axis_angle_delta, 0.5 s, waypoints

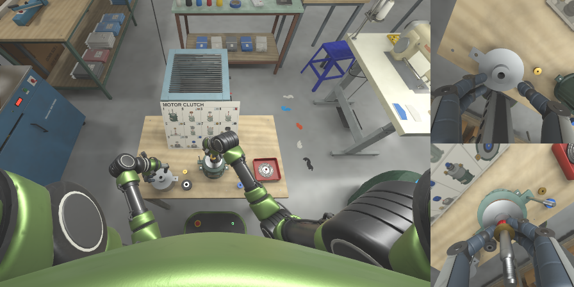R 430 12 910, -3 -3 -100, -56 -82 4, 14, tips 0 -16 145, 12 15 146, -12 15 146. L 348 281 879, -1 -1 -100, 50 -86 0, 52, tips 0 35 146, 12 -34 146, -12 -34 147. Base. Head 0 63. Camera 95 0 1714, 45 0 -89, 0 -100 0

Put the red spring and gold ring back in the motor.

right position: 0.0 0.0 -0.5; rotation: 0.03 -0.06 -1.00 0.5; gripper: 0.0; thumb: 0.0 0.7 -0.2; index: 0.0 -0.5 -0.1; middle: 0.0 -0.7 -0.2
left position: 0.0 0.0 -0.9; gripper: 5.2; thumb: 0.0 0.0 0.0; index: 0.0 0.0 0.0; middle: 0.0 0.0 0.0
base: 0.0 0.0 0.0
